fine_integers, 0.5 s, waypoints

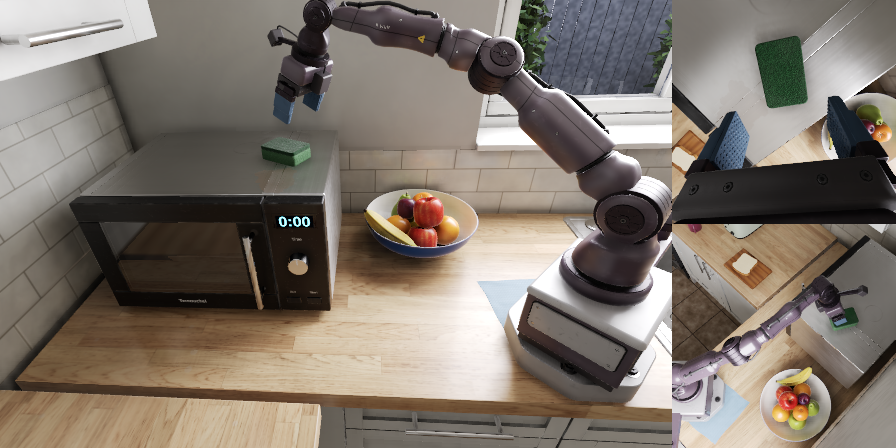R 551 210 409, 38 10 -92, 26 -97 0, 83. Camera -85 643 624, 65 -53 -55, -65 -76 -4
55081,21005,40867,-30034,-3917,-6109,8256

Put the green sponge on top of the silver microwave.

done
